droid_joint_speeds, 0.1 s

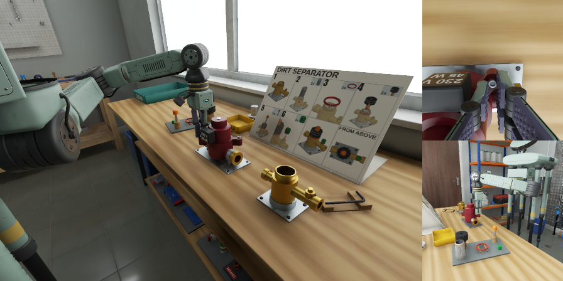R joints -55 95 76 118 78 100 131, 640 -35 95, 0 0 -100, 28 96 0, 9. Torso joints 614. Base. Camera 178 -501 390, 65 61 -45, 65 -75 -7

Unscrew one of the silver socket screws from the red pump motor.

[0.00, 0.03, 0.01, 0.02, 0.01, -0.02, -0.18, 0.95, 0.000, 0.000, 0.000, 0.00]
